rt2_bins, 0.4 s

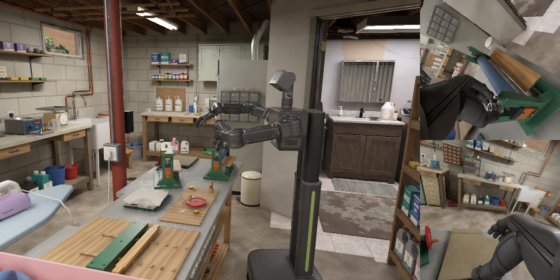R 575 -505 311, 36 30 -88, 74 -67 7, 64, tips 13 1 104, 18 77 106, 3 78 106, -10 78 102, -23 77 91. L 453 -173 210, 29 0 -96, 26 96 8, 11, tips 12 -28 104, 20 -52 105, 5 -52 104, -9 -36 47, -18 -35 43. Base. Camera 545 1728 667, -2 -98 -20, -100 2 2

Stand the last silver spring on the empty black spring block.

0 128 128 128 128 128 128 53 128 128 128 128 128 128 128 128 128 128 128 128 128 128 128 128 128 114 128 128 128 255 128 128 128 128 128 128 128 128 128 128 128 128 128 128 128 128 128 128
